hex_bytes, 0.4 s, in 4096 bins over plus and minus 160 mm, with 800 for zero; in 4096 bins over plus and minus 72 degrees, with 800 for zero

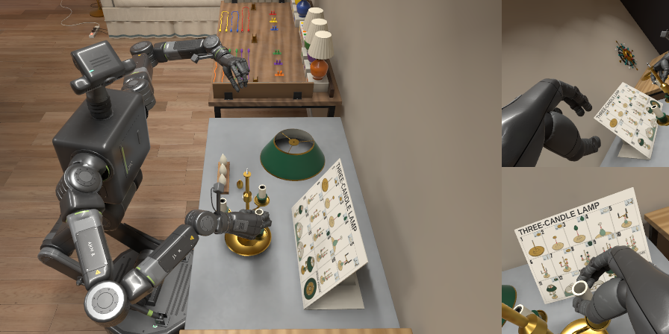R 22 962 804, 32 59 75, 92 0 -39, 19, tips 15 29 124, 23 62 125, 7 63 125, -10 43 56, -22 41 51. L -43 801 1287, 40 70 -59, -39 71 59, 40, tips 15 -19 125, 23 -74 126, 6 -74 125, -10 -40 66, -21 -39 60. Base. Camera 1197, 0 69 73, 100 0 0

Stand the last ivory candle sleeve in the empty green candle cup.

7D17F882D800800800F54800800800800800800800800800800800800800800800800800800800800800960800800800800800800800800800800800800800800800800800800
